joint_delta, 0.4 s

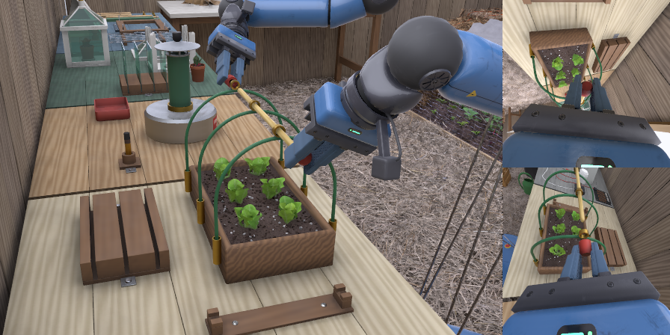R joints 12 31 56 60 -95 49, 619 -136 242, 7 87 -49, 84 21 50, 21. L joints 22 3 106 38 -91 -100, 527 250 240, 47 -47 -75, 88 21 42, 21. Torso joints 830. Base. Camera 634 872 522, -6 -90 -43, -100 6 1

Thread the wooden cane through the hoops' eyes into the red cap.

R500500501500500500479 L418493506474547561479 B500500500
